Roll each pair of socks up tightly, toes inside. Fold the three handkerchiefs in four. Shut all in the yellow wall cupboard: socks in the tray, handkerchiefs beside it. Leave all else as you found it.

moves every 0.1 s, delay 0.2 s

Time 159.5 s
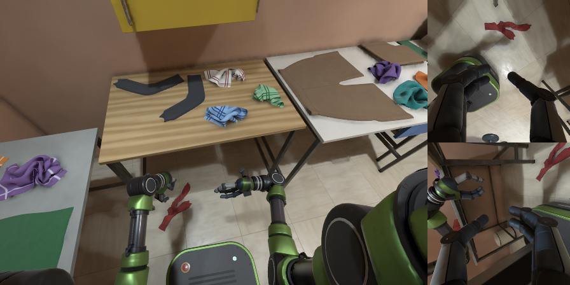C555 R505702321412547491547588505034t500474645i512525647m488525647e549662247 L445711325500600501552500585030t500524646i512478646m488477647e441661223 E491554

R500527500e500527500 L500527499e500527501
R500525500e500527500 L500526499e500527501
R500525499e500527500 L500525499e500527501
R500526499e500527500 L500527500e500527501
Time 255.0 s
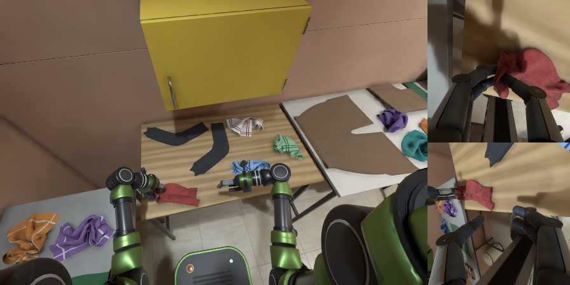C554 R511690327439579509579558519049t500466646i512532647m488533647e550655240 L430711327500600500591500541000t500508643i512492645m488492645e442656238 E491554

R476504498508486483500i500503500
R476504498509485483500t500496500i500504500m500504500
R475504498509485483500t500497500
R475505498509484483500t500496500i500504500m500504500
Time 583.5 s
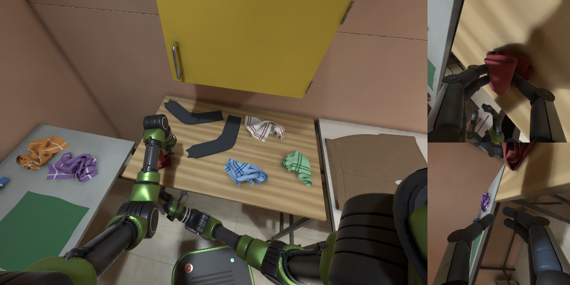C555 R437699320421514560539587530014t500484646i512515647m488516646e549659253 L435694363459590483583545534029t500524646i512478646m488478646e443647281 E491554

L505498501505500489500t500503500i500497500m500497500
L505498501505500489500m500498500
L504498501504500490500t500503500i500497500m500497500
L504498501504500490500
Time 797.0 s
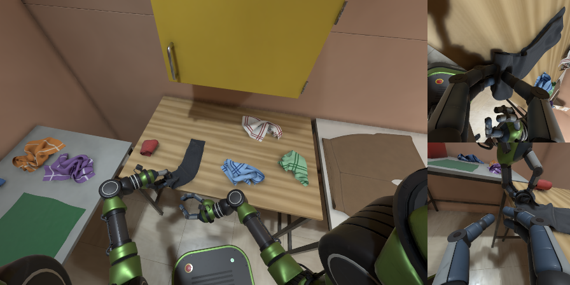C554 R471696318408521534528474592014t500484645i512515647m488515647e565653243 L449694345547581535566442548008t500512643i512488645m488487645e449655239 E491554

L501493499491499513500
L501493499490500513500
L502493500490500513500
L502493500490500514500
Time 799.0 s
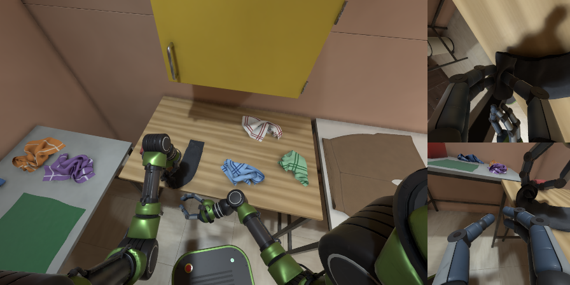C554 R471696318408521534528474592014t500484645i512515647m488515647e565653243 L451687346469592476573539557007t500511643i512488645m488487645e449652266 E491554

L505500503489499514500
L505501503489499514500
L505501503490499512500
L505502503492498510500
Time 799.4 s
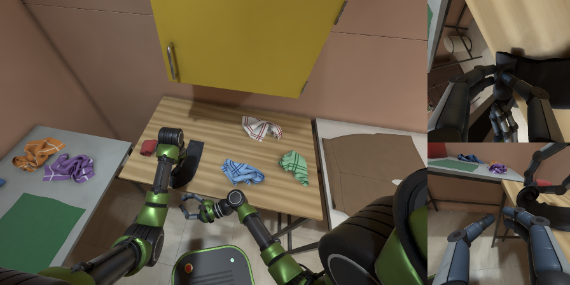C555 R466696310409521535529474592014t500484645i512515647m488515647e559653234 L447687339455582464564557551007t500511643i512488645m488487645e447649267 E491554

L505503503493498508500
L506505503494499507500
L506506504495499507500
L506507504495499507500
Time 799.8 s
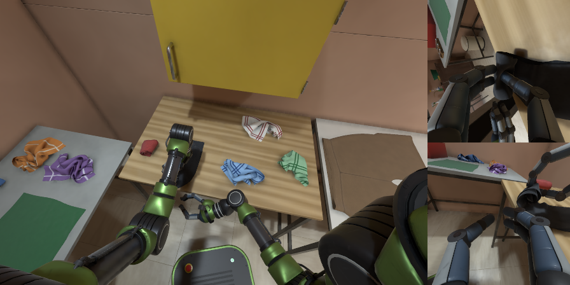C555 R466696310409521535529474592014t500484645i512515647m488515647e559653234 L448687340446571455555570545007t500511643i512488645m488487645e450646274 E491554

L506507504495498506500
L506507504495499505500
L504505502497499504500
L502502501t500498500
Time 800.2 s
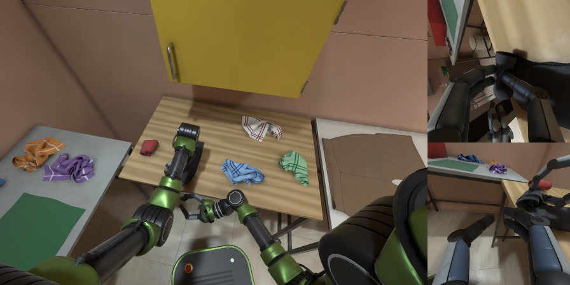C555 R466696310409521535529474592014t500484645i512515647m488515647e559653234 L450689342441563450548577541006t500511643i512488645m488487645e453643279 E491554

hold
Lm500503500
Lt500497499i500503499
L500500499
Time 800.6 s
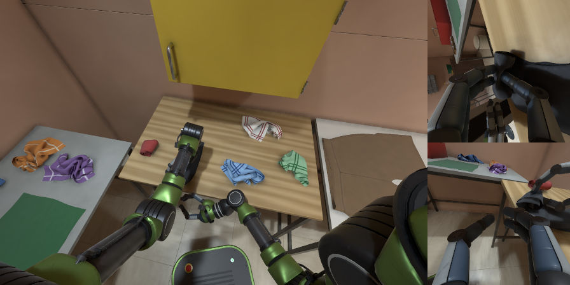C555 R466696310409521535529474592014t500484645i512515647m488515647e559653234 L451691342439560448545580539006t500511643i512488645m488487645e454641281 E491554

Lm500503499
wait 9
L500499500504500496500
L501498501507499492500
L502498501510499489500
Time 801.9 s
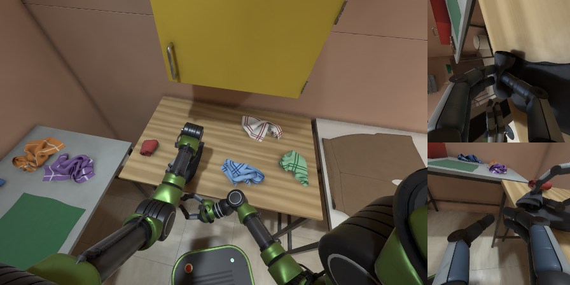C555 R466696310409521535529474592014t500484645i512515647m488515647e559653234 L452691343440560448545580540006t500511643i512489645m488488646e454641281 E491554

L502497501511499488500
L503498501511499487500
L502498501511499487500
L502499502511499487500t500499500i500501500m500501500
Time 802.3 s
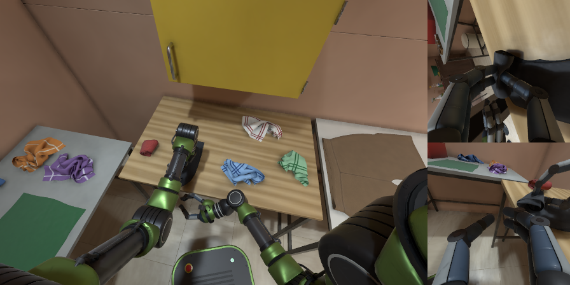C555 R466696310409521535529474592014t500484645i512515647m488515647e559653234 L452691343448572454554569548005t500511643i512489645m488488646e452644277 E491554

L503499502512498488500t500503501i500498501m500499500
L503499503512498488500t500505502i500496502m500497501
L503499502512498488500t500507502i500494501m500494501
L503498503512498487500t500506501i500495501
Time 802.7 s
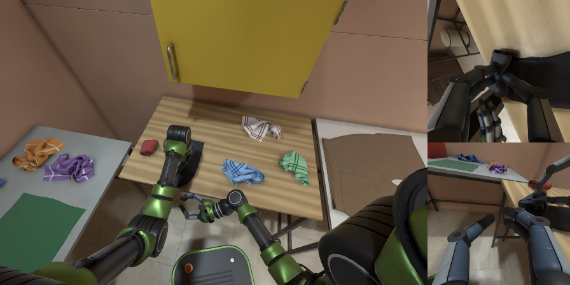C555 R466696310409521535529474592014t500484645i512515647m488515647e559653234 L454691345460584464562554557008t500513644i512488646m488487646e449647271 E491554

L503499502512498487500
L502499502513498486500t500501500m500499500
L502499501514498485500
L501498501516498485500
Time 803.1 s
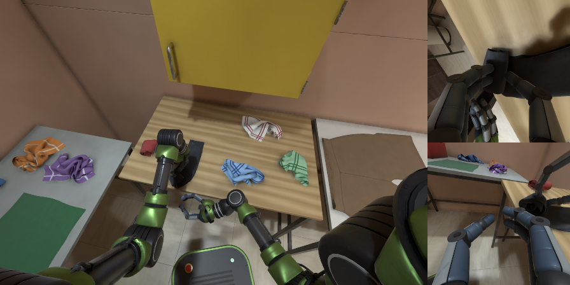C555 R466696310409521535529474592014t500484645i512515647m488515647e559653234 L455691346474593475567536565020t500519646i512483647m488482647e446649265 E491554

L501498501516498484500
L501498501517498484500
L500498501515498485500
L501499500511499489500
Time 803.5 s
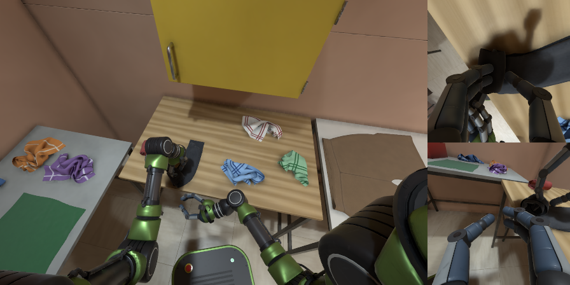C555 R466696310409521535529474592014t500484645i512515647m488515647e559653234 L456690347491599492570512570020t500519646i512482647m488482647e443652257 E491554

L500499499506499494500
hold
hold
hold
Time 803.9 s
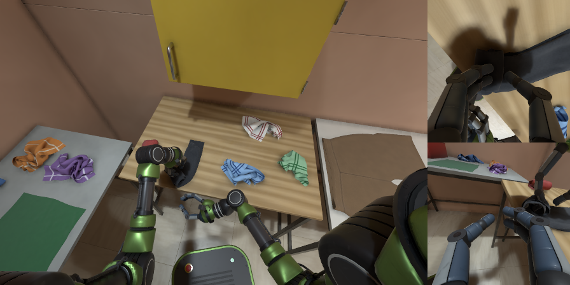C554 R471696318408521534528474592014t500484645i512515647m488515647e565653243 L461690356503600503569495573020t500519646i512482647m488482647e448654257 E491554

L501497499498501502500
L501495498496501504500
L501493498494502506500
L501492497493502507500
L501492497493502507500
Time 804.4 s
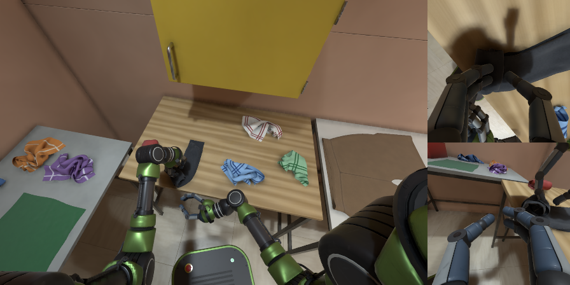C554 R471696318408521534528474592014t500484645i512515647m488515647e565653243 L462690355502600502569497572020t500519646i512482647m488482647e448654257 E491554

L501492497493502507500t500503500i500497500m500498500
L499494497493501507500
L498496497492501508500t500503500i500497500m500496500
L497498496492500508500t500503500i500496500m500496500
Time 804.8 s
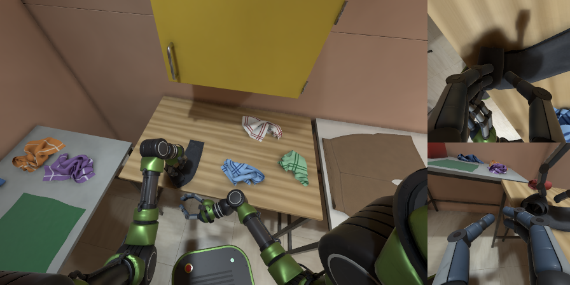C554 R471696318408521534528474592014t500484645i512515647m488515647e565653243 L462688354494600494570508571020t500519646i512482647m488482647e448653262 E491554

L497500495492500508500t500503500m500496500
L496500495492500508500t500505500i500495500m500495500
L497500495493500507500t500503500i500497500m500497500
L496500496497500503500t500505500i500495500m500495500
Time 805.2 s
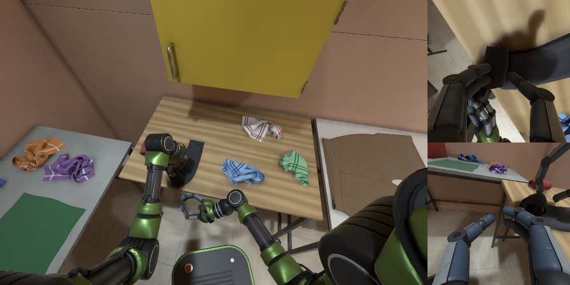C554 R471696318408521534528474592014t500484645i512515647m488515647e565653243 L460687353485598485569521569029t500523646i512478647m488478647e449652266 E491554

L496501496502500499500t500503500m500497500
L495502495505500495500t500506500i500494500m500494500
L495502494507500493500t500503500i500497500m500497500
L495502494508500492500t500506500i500494500m500494500
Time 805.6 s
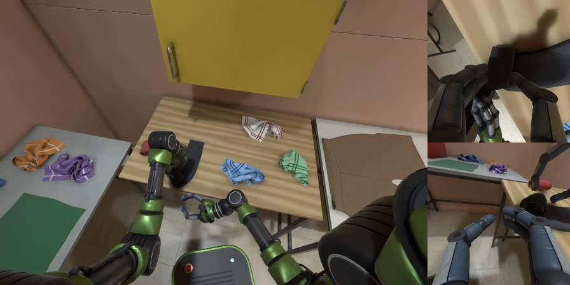C555 R466696310409521535529474592014t500484645i512515647m488515647e559653234 L454687344480596481569527567038t500528646i512473647m488473647e444651260 E491554

L495502494508500492500t500503500i500497500m500497500
L496503495508500493500t500506500i500493500m500493500
L496503495508500493500t500505500
L497504496509500491500
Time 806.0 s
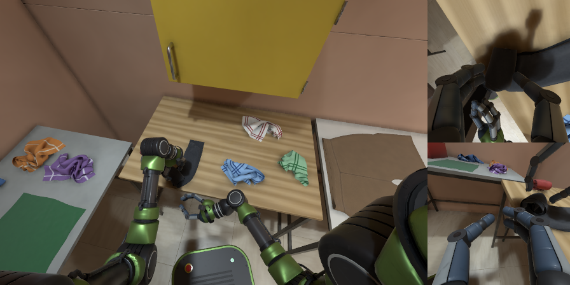C554 R471696318408521534528474592014t500484645i512515647m488515647e565653243 L458688350489599489570516569049t500534646i512468647m488468647e448653261 E491554

L497505496510500489500
L497506497511500488500
L498506497512500488500t500502500i500498500m500498500
L498506497512500488500
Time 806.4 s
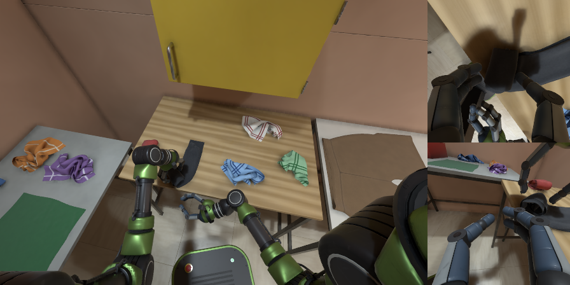C554 R471696318408521534528474592014t500484645i512515647m488515647e565653243 L457689350498600499571502570058t500538646i512463647m488463647e447654254 E491554

L498507497512500488500
L498507497512500488500
L499507498512500489500
L499504498508500492500
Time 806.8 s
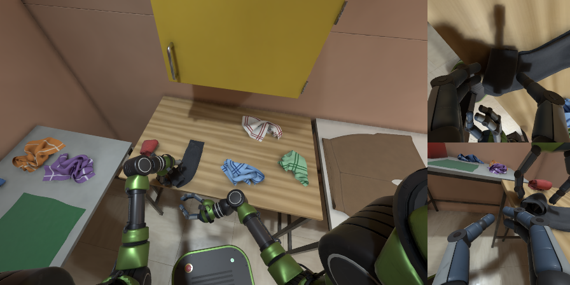C554 R471696318408521534528474592014t500484645i512515647m488515647e565653243 L456692349512599512570483569061t500540646i512461647m488461647e447655246 E491554

hold
hold
hold
hold
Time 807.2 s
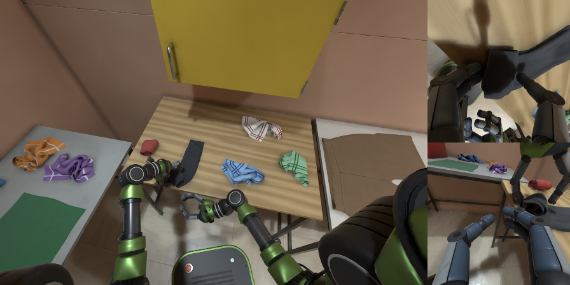C554 R471696318408521534528474592014t500484645i512515647m488515647e565653243 L456693349522595522568469567062t500540646i512461647m488461647e448655241 E491554

L501500499501500499500t500498500i500502500m500502500
L501500499502500498500t500494499i500504499m500504499
L501501499503500497500t500499500i500501500m500501500
Lt500496499i500504499m500504499
L500500500503500498500t500497500i500503500m500503500
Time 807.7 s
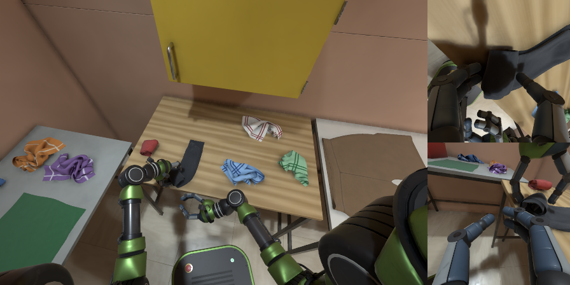C554 R471696318408521534528474592014t500484645i512515647m488515647e565653243 L456693349523595523567468566058t500538646i512463647m488463647e448655240 E491554

L500500500503500498500t500495500i500505500m500505500
L501500500503500497500t500495500i500505500m500504500
L501500500503500497500t500495500i500505500m500505500
L500500499503500497500t500495500i500505500m500505500
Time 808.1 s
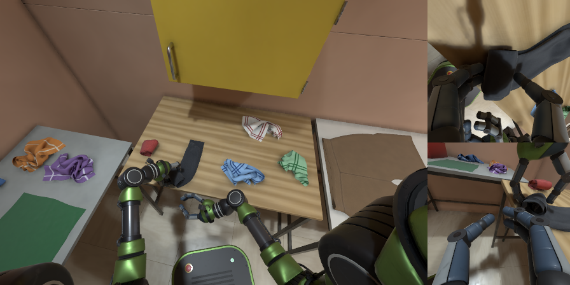C554 R471696318408521534528474592014t500484645i512515647m488515647e565653243 L456694349526593526567464565051t500534645i512466646m488466646e448655239 E491554

L500500499504500496500t500496500i500505500
L499500498504500496500t500496500i500505500m500504500
L500500499505500495500t500496500i500505500m500504500
L500501498504500496500t500496500i500505500m500504500
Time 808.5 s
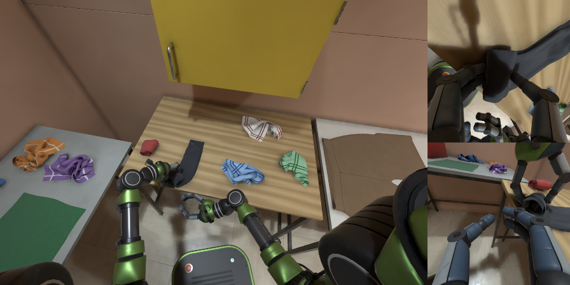C554 R471696318408521534528474592014t500484645i512515647m488515647e565653243 L457694350529591529565459564039t500528645i512472646m488472646e448655238 E491554

L500501498504500496500t500496500i500505500m500504500
L499501498504500496500t500496500i500505500m500504500
L500500499505500495500t500496500i500505500m500504500
L499500499505500495500t500496500i500505500m500504500
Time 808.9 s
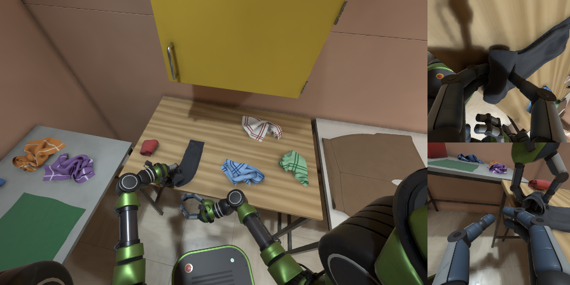C554 R471696318408521534528474592014t500484645i512515647m488515647e565653243 L457694349533588533563453562030t500524645i512478646m488476646e449655237 E491554

L500500499505500495500t500496500i500505500m500504500
L500501499504500496500t500496500i500505500m500504500
L500501499504500496500t500496500m500504500
Li500502500m500504500
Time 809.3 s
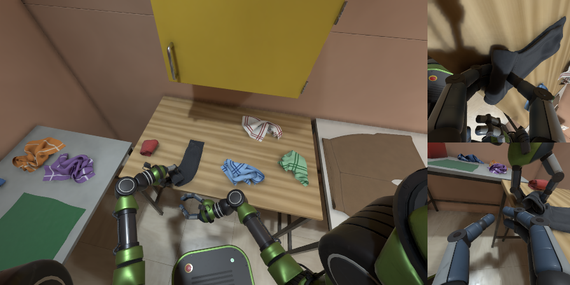C554 R471696318408521534528474592014t500484645i512515647m488515647e565653243 L456694349538584538560446559021t500519645i512483647m488480646e450655235 E491554

Lt500499500m500500501
Lt500496499i500504499m500502500
Lt500493497i500507498m500505498
Lt500492497i500507498m500506498
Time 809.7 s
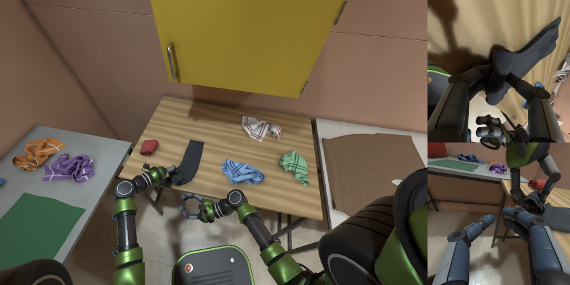C554 R471696318408521534528474592014t500484645i512515647m488515647e565653243 L456695350541582541558442557015t500516645i512485647m488483647e450655235 E491554

L500499499
hold
hold
Lt500496499
hold
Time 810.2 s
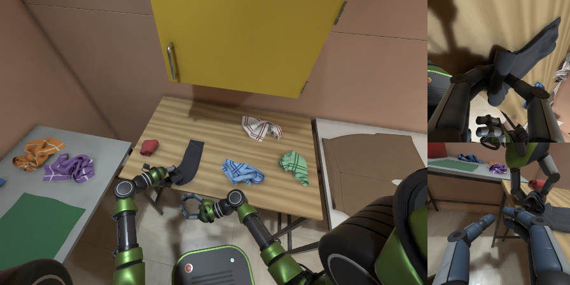C554 R471696318408521534528474592014t500484645i512515647m488515647e565653243 L456695349541582541558442557009t500513645i512488646m488486646e450655235 E491554

hold
L501498499498499502500t500496499i500504499m500502500
L501496499496499505500t500497499i500503499m500501500
L502495500493499508500
L502493501491498509500t500498500m500501500
L502493501490498510500t500499500i500502500
L502493501489498510500m500500499
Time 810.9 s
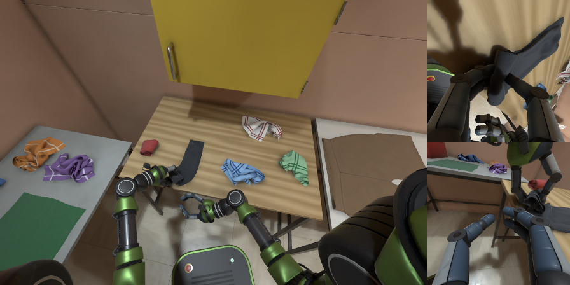C554 R471696318408521534528474592014t500484645i512515647m488515647e565653243 L456694349537585538560447560010t500513645i512488646m488486646e450655235 E491554

L502493501489498511500m500501500
L502493502488498512500i500502499
L502493502488497512500t500499500
L503493502487497512500m500501500
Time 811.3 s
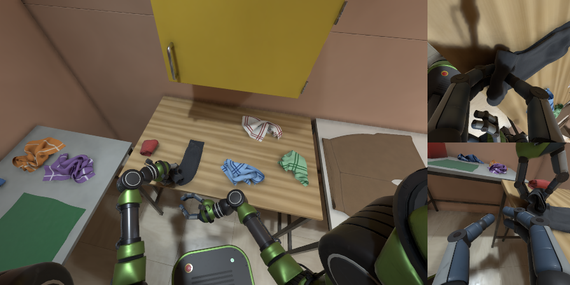C554 R471696318408521534528474592014t500484645i512515647m488515647e565653243 L457692350527592527564462567011t500514645i512488647m488485646e448655238 E491554

L503494502487497512500
L503494502486497512500
L503495502486497512500
L503495502485497513500
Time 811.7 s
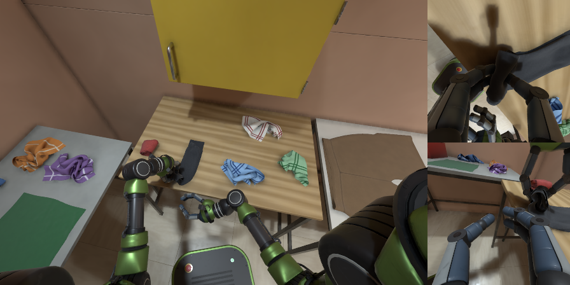C554 R471696318408521534528474592014t500484645i512515647m488515647e565653243 L457691350513598514566481573011t500515646i512488647m488485647e447655245 E491554

L503495503485497513500
L504495504485497513500
L504496504485496512500
L504497504485496512500
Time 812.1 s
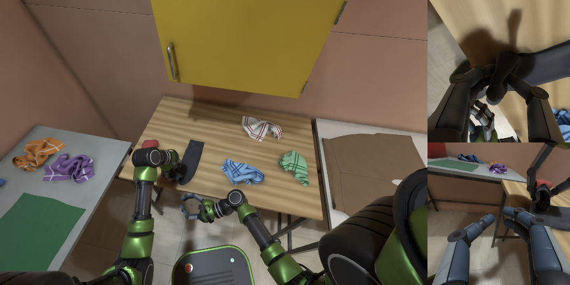C554 R471696318408521534528474592014t500484645i512515647m488515647e565653243 L458689351498600498564503577011t500514646i512488647m488485647e447654255 E491554

L503498504485496512500
L503498504485496512500
L503499504485496511500
L503499504485496511500
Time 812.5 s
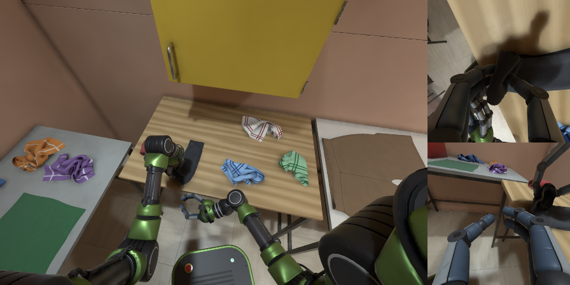C554 R471696318408521534528474592014t500484645i512515647m488515647e565653243 L459689352485597480559525577011t500514646i512488647m488485647e449652266 E491554

L503500504485496511500
L503500504486496511500
L503500504486496510500
L504500504486496510500
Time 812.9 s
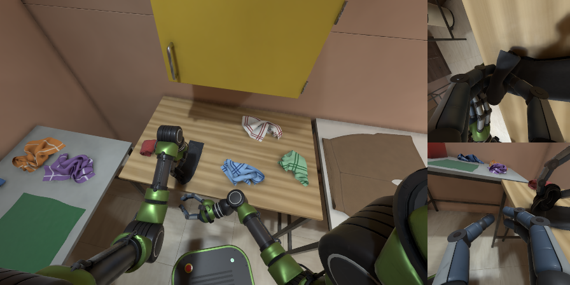C555 R466696310409521535529474592014t500484645i512515647m488515647e559653234 L454688345474589463552545573011t500514646i512488647m488485647e447648269 E491554

L504500504487496509500
L504501505487496509500
L504503505488496508500
L504504506488495507500
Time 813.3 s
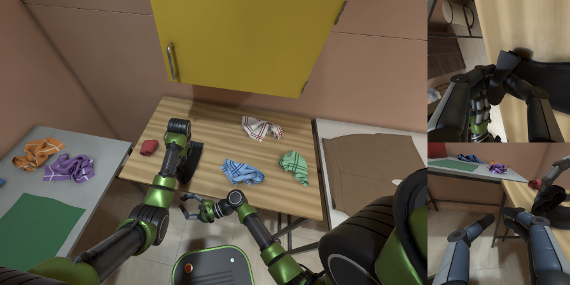C555 R466696310409521535529474592014t500484645i512515647m488515647e559653234 L455688346467578448542562566011t500514646i512488647m488485647e450643279 E491554

L504505506488495507500
L504505506489496506500
L503504504492497505500
hold
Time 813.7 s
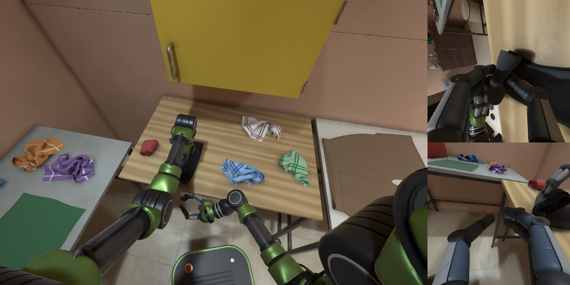C555 R466696310409521535529474592014t500484645i512515647m488515647e559653234 L457689348463567435533575558011t500514646i512488647m488485647e453636289 E491554

hold
hold
hold
hold
